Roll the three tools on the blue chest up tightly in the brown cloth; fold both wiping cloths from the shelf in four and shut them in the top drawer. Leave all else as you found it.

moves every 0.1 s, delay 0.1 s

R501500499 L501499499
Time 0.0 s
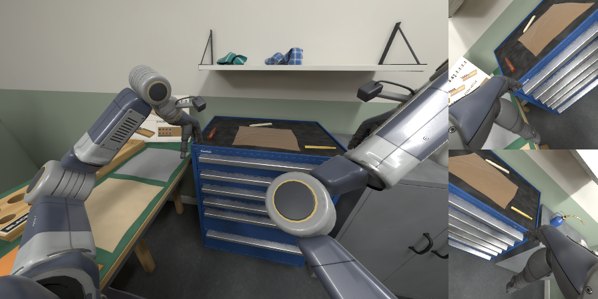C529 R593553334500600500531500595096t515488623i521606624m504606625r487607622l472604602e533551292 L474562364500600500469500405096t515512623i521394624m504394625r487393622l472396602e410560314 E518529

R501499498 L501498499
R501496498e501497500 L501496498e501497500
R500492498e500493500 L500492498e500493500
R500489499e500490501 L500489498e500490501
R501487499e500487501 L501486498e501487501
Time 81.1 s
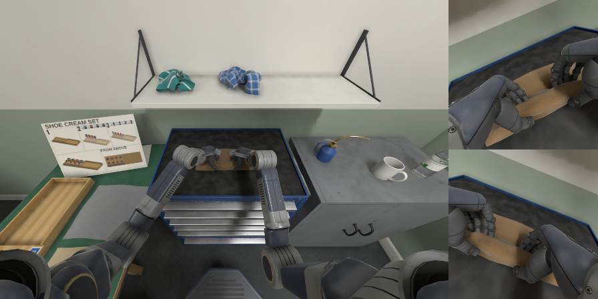C546 R515643364467594508505493600034t514520625i521569626m504569625r487570622l472564609e542632264 L491643365534594505495507400031t515484625i522438626m504438626r487443622l472440609e430626276 E500546

Rt502515497r500498500l500499500 Li499507499m500500499r500506500l500506500
Lt501488499i499504499m500503499r500501499l500503500
L501500499t501482497i499507497m500504498
Lt501477496i500509497m500505498
Rr501498499 Lm500506498r501502499
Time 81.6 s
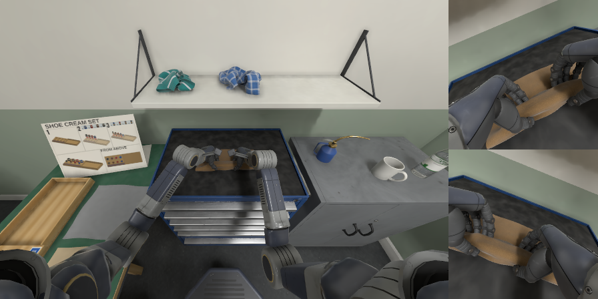C546 R515643364467594508505493600034t515521624i521569626m504569625r487569622l472563609e542632265 L491643365534594505495507400028t515482625i521438626m504439626r487444622l472444609e430626276 E500546

hold
Lm501506498
hold
Li499511497
hold
hold
Ll500501500
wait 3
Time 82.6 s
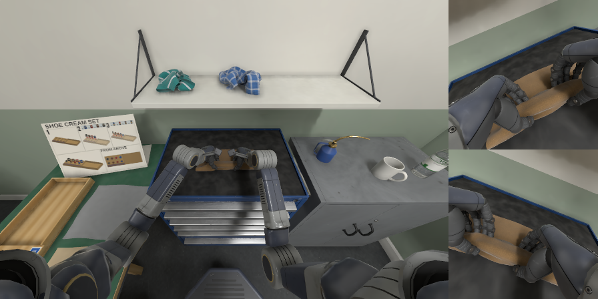C546 R515643364467594508505493600034t515521624i521569626m504569625r488568621l472563609e542632265 L491643365534594505495507400028t515481625i521438627m504439626r487444622l472445609e430626276 E500546

hold
hold
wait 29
R500498498 L501498498
R500496496 L501496497e497497502
R499494494499500500500t501512498i499490498 L500494494498500500500
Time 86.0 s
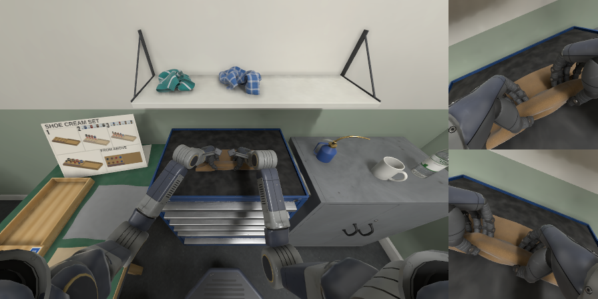C546 R515642363467594508505493600034t515521624i521569626m504569625r488568621l472563609e542632264 L492642365534594505495507400028t515481625i521438627m504439626r487445622l472445609e430626276 E500546

R499493490497500500500t500508499i499492499m500497500r500501501 L500493490496500500500
R500494487495500501500t501510498i500491498 L500494487495500500500r500502500
R500495484493500501500t501508499i500492498 L501496485494500500500t502481496
R500496483492500500500i500491498r500499500 L501497483493500500500
R501498483491500499500t500505499m500497499l500499500 L500498482491500500500t501491498i500506498m500504499r500502500l500502500
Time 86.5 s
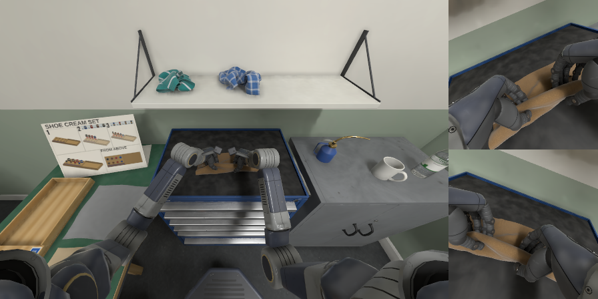C546 R515640356466594498506504600024t516526624i521563625m504567625r488569622l472563609e541632265 L492640358534594495495496400007t516466622i521445625m504444624r487447622l472445609e429625277 E500546

R501497483490500500500t500504500i500497500 L500498483490500500500t500496500
R500497484489500500500t500504499m500498499r500499500 L500498484489500500500t500500501i500503500m500501501r500502500
R500498488488500500500t500505499i500496499l500499500 L500498488488500500500t500501501m500501501r500502500l500502500
R500498492488500500500t501507499i500494499m500497500r500499500l500498500 L500499492488501500500t500499500i500503500m500502501r500503500l500502500
R501498496492500500500r500499500 L500499496492501500500t500497500i500504499r500503500l500503500
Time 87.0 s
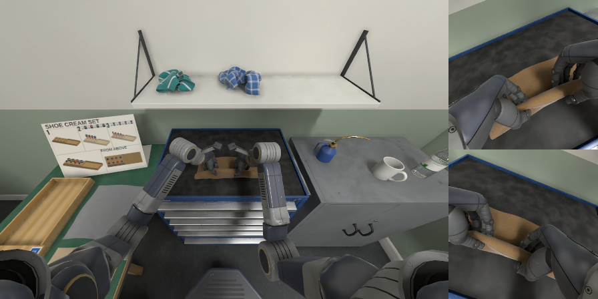C546 R515639348466592478506525597021t515528624i521563625m504565624r488567622l472561609e539630270 L491639350534590475495475403006t515468624i521446625m504447625r487450622l472448610e430623281 E500546

Rt501507499 Li500504499m500502500
Rt501509498i499492498m500497499r500499500l501498500 Lt500496499i499505499m500502500r500502500l501502500
R500499498500499500500r500499500 Lt500495499
Ri499491498 Li499506499m500502500
Rt501510498r500499500l500499500 Lt500494499
